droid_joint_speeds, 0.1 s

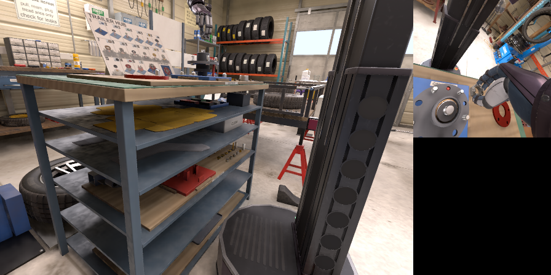R joints 86 42 -106 91 125 -73 -98, 419 -120 1046, 0 0 -100, -72 69 0, 20, tips 13 22 104, 20 56 105, 5 54 105, -9 36 47, -18 35 42. Torso joints 824. Base. Camera 131 707 891, 28 -91 -30, -95 -31 5

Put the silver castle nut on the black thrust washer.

[-0.02, -0.17, -0.56, -0.46, 0.15, 0.20, -0.69, 0.94, 0.000, 0.000, 0.000, 0.000, 0.000, 0.000, -0.008, -0.010, 0.000, 0.000, 0.000, 0.000, 0.000, 0.000, 0.000, 0.068, 0.000, 0.000, 0.00]
